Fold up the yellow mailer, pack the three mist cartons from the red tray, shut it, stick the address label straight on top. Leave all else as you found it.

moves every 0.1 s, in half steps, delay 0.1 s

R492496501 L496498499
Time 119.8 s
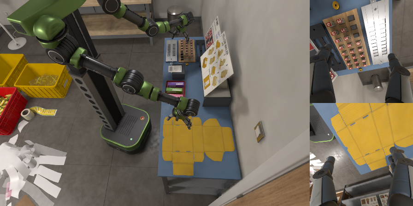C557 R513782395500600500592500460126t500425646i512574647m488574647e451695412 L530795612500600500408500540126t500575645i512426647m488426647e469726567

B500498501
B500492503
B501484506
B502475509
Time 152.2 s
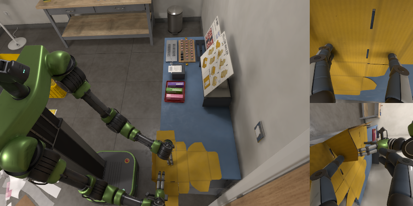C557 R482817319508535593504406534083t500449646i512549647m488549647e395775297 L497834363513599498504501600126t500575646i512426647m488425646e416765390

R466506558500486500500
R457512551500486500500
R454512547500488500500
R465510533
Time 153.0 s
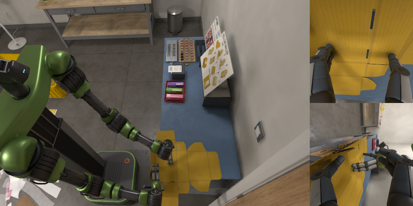C557 R474819329499535594500406535082t500450646i512549647m488549647e390777301 L497834363513599499504501600126t500575645i512426646m488425646e416765390

R548474411500522500500t500501499
R540470403500516500500t500500499
R530466398500510500500t500499500
R531468405498510501500
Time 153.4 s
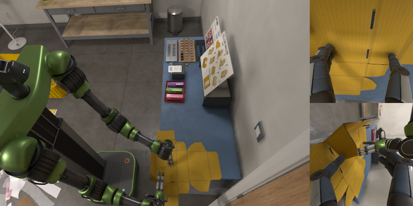C557 R482814313510534593504406534082t500450645i512549647m488549647e395775297 L497834363513599498504501600126t500576645i512426646m488425646e416765390

R536476418493518503500
R551490442489530504500 Lt500498500
R560502463485540505500
R570508475483546504500
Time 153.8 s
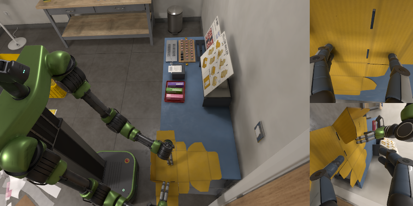C557 R489811300520538590509407537083t500449645i512549647m488549647e400773291 L497834363513599498504501600126t500576645i512426646m488425646e416765390

R574512483483548504500
R584520491487538503500
R595532500491524502500
R605540509 Lt500498501
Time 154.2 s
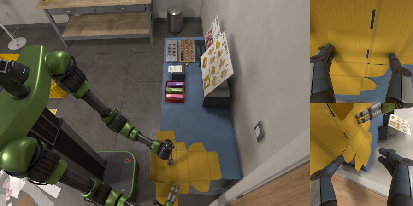C557 R502814297540546579521411541083t500449645i512549647m488549647e402772292 L497834363513599498504501600126t500576645i512426646m488425646e416765390

R602542512
R573530511 Lt500498502i500519506
hold
hold
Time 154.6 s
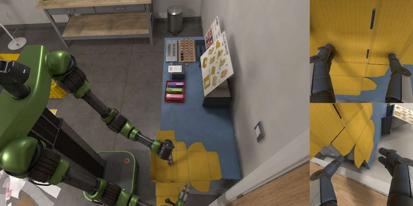C557 R518820298542547578522412541083t500449645i512549647m488549647e417764289 L497834363512599498505501600126t500576645i512426646m488425646e415765390

Lt500497501
hold
Li500519505
R502514500
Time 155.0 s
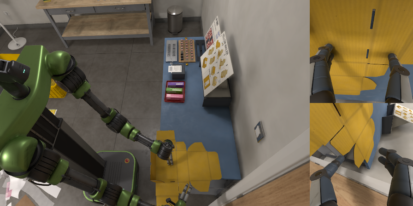C557 R519821298542547578522412541083t500449645i512549647m488549647e418763289 L497834363513599498504501600126t500575645i512426647m488425646e415765390

R504540499
R506554508
R507552522
R508530537
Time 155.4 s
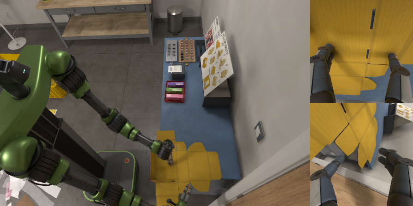C557 R519827299542547578522412541083t500449645i512549647m488549647e421761288 L497834363513599498504501600126t500575645i512426646m488425646e415765390

R506500543
R502472542
R500450535
R498440533
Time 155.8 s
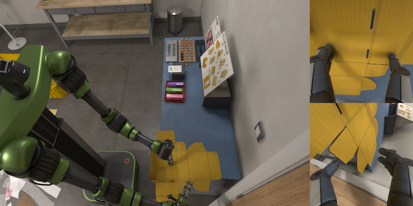C557 R521827305542547578522412542083t500449645i512549647m488549647e421761291 L497834363513599498504501600126t500575645i512426646m488425646e415765390

R499438537
R500444545t500501500
R499454555t500502500 Lt500498500
R499468566
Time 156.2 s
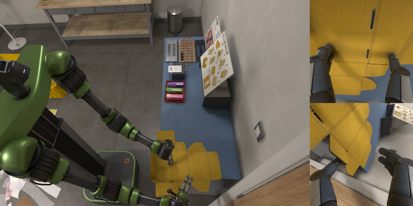C557 R521817311542548577523412542084t500448645i512549647m488549647e418764294 L497834363513599498504501600126t500575645i512426646m488425646e415765390

R500484570
R499500572 Lt500498501
R500516568t500502501 Li500518505
R499530564
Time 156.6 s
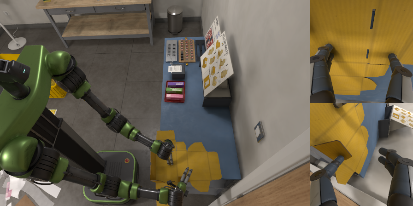C557 R521815322542548577522412542083t500449645i512549647m488549647e416766298 L497834363513599498505501600126t500576645i512426646m488425646e415765390

R499542557t500502501
R498540545t500502500 Li500518506
Lt500498502
R500502500t500500499
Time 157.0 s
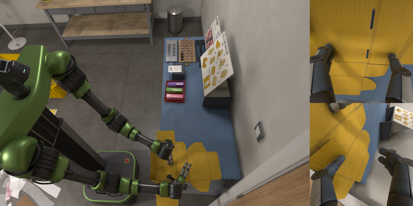C557 R521821331542547578522412542080t500451646i512549647m488549647e416766302 L497834363513599498504501600126t500575645i512425646m488425646e415765390

R499478469t500499499
R501460445t500498500
R500452432t500498500
R499458442t500498500 Lt500499500
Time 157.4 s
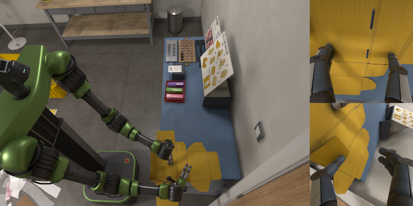C557 R521818325542547577523412542081t500451645i512549647m488549647e416766301 L497834363513599499504501600126t500575646i512426647m488425646e415765390

R498474465
hold
Li500518505
R500498502
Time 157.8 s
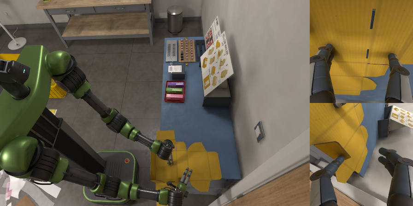C557 R521814319542547578522412542082t500450645i512549647m488549647e416766298 L497834363513599498505501600126t500576645i512426647m488425646e415765390

hold
R500498500t500496500i500505500m500505500
R501494488t500487500i500513500m500513500 Lt500498500
R500488475t500480500i500517500m500517500
R498484465t500475497i500525497m500525497
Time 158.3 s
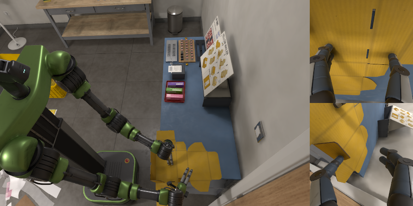C557 R521813319542547578522412542092t500445646i512554647m488554647e416765298 L497834363513599498505501600126t500576645i512426647m488425646e415765390

R497484462502500499500t500477493i500524493m500524493
R494490464511496490500t500485494
R491496469521494480500
R489502471531490472500i500504498m500504498
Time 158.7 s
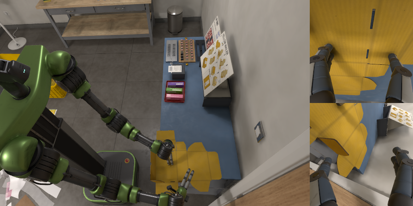C557 R520811313542545579521411540126t500417641i512581642m488581642e416765295 L497834363513599498505501600126t500575645i512426646m488425646e415765390

R486504474537490468500 Lt500499501i500518505
R486504474539488464500
R487506476537490464500
R492514484527492472500
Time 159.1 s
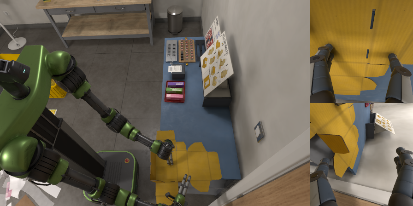C557 R518811308543522588503403522126t500415639i512585640m488585640e415765290 L497834363513599498505501600126t500576645i512426646m488425646e415765390

R497522495516496483500 Lt500498501
R503528507508498492500
R505532514
R506534516
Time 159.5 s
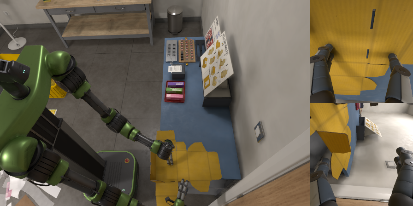C557 R518814306541504591489401509126t500415639i512585640m488585640e418762286 L497834363513599498505501600126t500576645i512426646m488425646e415765390

R507532514
R505522512 Li500517505
hold
R499502504
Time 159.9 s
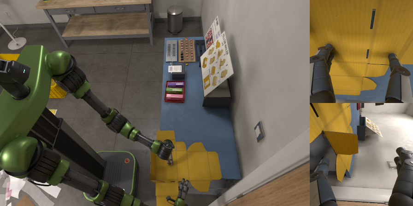C557 R519819308541503591489401508126t500415639i512585640m488585640e423759285 L497834363513599498505501600126t500576645i512426646m488425646e415765390

hold
hold
hold
Ri500504499m500504499
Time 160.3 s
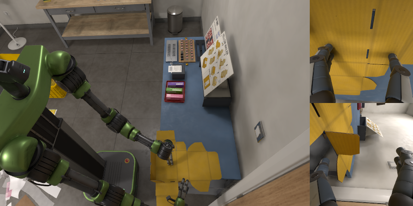C557 R519820309541504591489401509126t500415639i512585640m488585640e423758285 L497834363513599498505501600126t500576645i512426646m488425646e415765390

Ri500511494m500511494
Ri500513492m500513492
Ri500513491m500513491
Ri500510493m500510493 Lt500498501
hold
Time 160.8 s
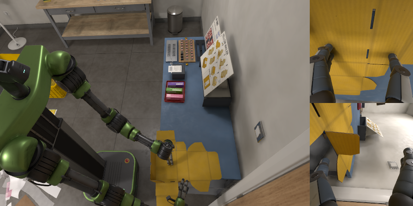C557 R519820309541504591489401509126t500415639i512598633m488598633e423759285 L497834363513599498505501600126t500576645i512426646m488425646e415765390

hold
Ri500501499m500501499
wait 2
R499508520
R499518537
R500516553
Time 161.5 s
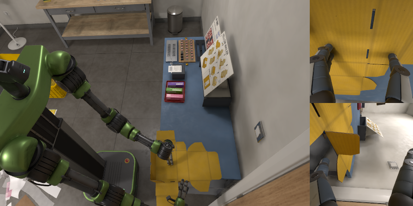C557 R519820309541504591489401509126t500415639i512602629m488602629e423758286 L497834363513599498505501600126t500576645i512426646m488425646e415765390

R499508555
R496500552499498498500
R494492544500496492500
R485484529498486481500
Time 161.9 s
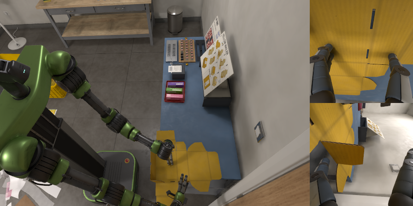C557 R519822317541504591489401509126t500415639i512602629m488602629e422760290 L497834363513599498505501600126t500576645i512426646m488425646e415765390

R476476513497478469500
R469472503497472460500
R463472499496470458500
R461476501494470457500
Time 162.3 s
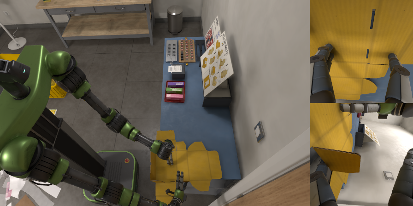C557 R516819321531500595474404508126t500412638i512602629m488602629e420762291 L497834363512599498505501600126t500576645i512426646m488425646e415765390

R458478502491470459500
R456482502487470458500
R454484501485468459500 Li500516505
R452486503483468459500 Li500516506
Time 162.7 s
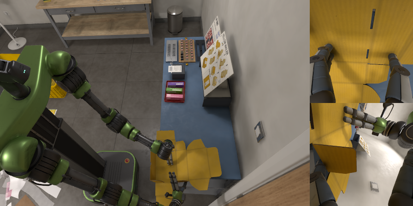C557 R509816320514499599450414506126t500409636i512602629m488602629e418763290 L497834363512599498505501600126t500576645i512426646m488425646e415765390

R450490503480468462500 Lt500498500
R448494502480468462500
R448500502478470462500
R449506500478470462500
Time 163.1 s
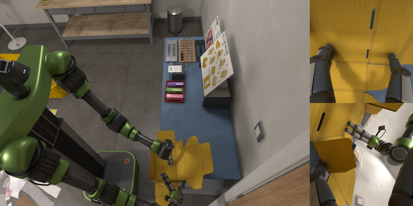C557 R501815320497509600431428504126t500408635i512602629m488602629e414766291 L497834363512599498505501600126t500575645i512426647m488425646e415765390

R449512500480472462500
R453518499483472461500 Li500516505
R460524497485472459500 Lt500499501
R468528495485472457500 Li500516504
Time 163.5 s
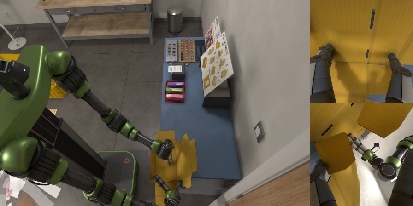C557 R493816319485523596415447500126t500408635i512602629m488602629e408769292 L497834364512599498506501600126t500575645i512425647m488425646e415765391

R477530492485470457500
R483532494485474457500
R487534495484478457500 Lt500498501
R488534499484484457500
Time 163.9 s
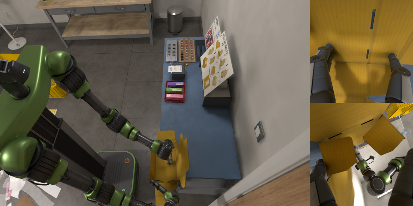C557 R490821317478536591405470490126t500409636i512602629m488602629e407770292 L497834363512599498506501600126t500576645i512426646m488425646e415765390

R489536502482490455500
R493536504484498453500
R494534509486506454500
R496528518492518465500
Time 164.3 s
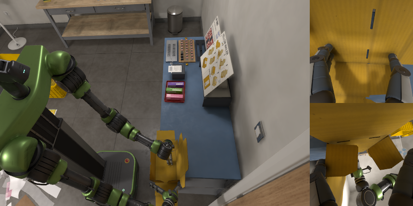C557 R489827316485550585401495486126t500409636i512602629m488602629e402772293 L497834363512599498506501600126t500576645i512426646m488425646e415765390

R494518523495528478500
R495510521498524489500
Lt500498501
Rm500503496
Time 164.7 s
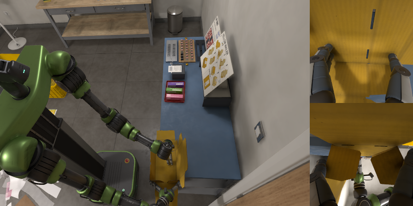C557 R489830318504555584401512498126t500409636i512602629m488604628e391776298 L496834363512599498506501600126t500576645i512426646m488425646e415765390

Li500515505
Rm500502497
Rm500503497
Li500514505
